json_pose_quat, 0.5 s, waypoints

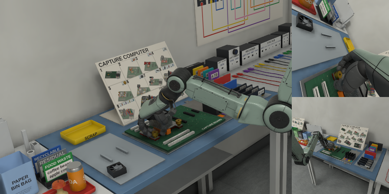R 633 207 852, 16 -25 -95, 85 53 0, 31, tips 19 31 148, 31 81 150, 8 81 150, -13 48 78. Base. Camera -389 1007 1493, 74 -56 -36, -63 -76 -11
{"arm": {"position": [0.633, 0.207, 0.852], "rotation": [0.132, 0.479, 0.865, -0.071], "gripper": 0.031, "thumb": [0.019, 0.031, 0.148], "index": [0.031, 0.081, 0.150], "middle": [0.008, 0.081, 0.150], "ring": [-0.013, 0.048, 0.078]}, "base": [0.000, 0.000, 0.000]}

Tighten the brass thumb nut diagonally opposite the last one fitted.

{"arm": {"position": [0.632, 0.205, 0.851], "rotation": [0.140, 0.321, 0.935, -0.046], "gripper": 0.024, "thumb": [0.020, 0.036, 0.148], "index": [0.031, 0.076, 0.150], "middle": [0.008, 0.076, 0.150], "ring": [-0.013, 0.048, 0.079]}}
